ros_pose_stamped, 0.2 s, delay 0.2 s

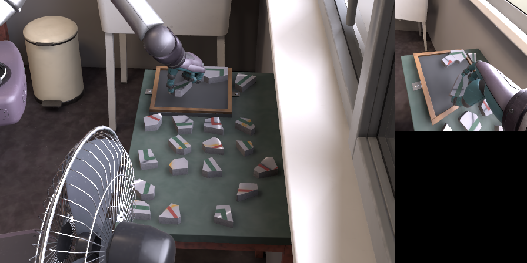R 564 95 71, -8 18 -98, 90 44 1, 41, tips 15 9 124, 15 85 125, 6 45 62, -10 43 56, -22 42 51. Base. Camera 235 -1382 1052, 20 77 -60, 97 -24 1
pose: {position: {x: 0.5642, y: 0.0952, z: 0.0705}, orientation: {x: -0.526, y: -0.844, z: -0.057, w: 0.084}}
gripper: {position: 0.0409}
thumb: {thumb_x: 0.0150, thumb_y: 0.0087, thumb_z: 0.1243}
index: {index_x: 0.0148, index_y: 0.0845, index_z: 0.1253}
middle: {middle_x: 0.0062, middle_y: 0.0448, middle_z: 0.0624}
ring: {ring_x: -0.0100, ring_y: 0.0433, ring_z: 0.0556}
little: {little_x: -0.0219, little_y: 0.0420, little_z: 0.0510}
base: {forward: 0.0000, left: 0.0000, turn_left: 0.000}

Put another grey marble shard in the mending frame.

pose: {position: {x: 0.5949, y: 0.2122, z: 0.0651}, orientation: {x: -0.726, y: -0.681, z: -0.075, w: 0.063}}
gripper: {position: 0.0255}
thumb: {thumb_x: 0.0162, thumb_y: 0.0263, thumb_z: 0.1226}
index: {index_x: 0.0162, index_y: 0.0676, index_z: 0.1237}
middle: {middle_x: 0.0062, middle_y: 0.0448, middle_z: 0.0623}
ring: {ring_x: -0.0101, ring_y: 0.0435, ring_z: 0.0554}
little: {little_x: -0.0216, little_y: 0.0420, little_z: 0.0510}
base: {forward: -0.0001, left: 0.0000, turn_left: 0.000}
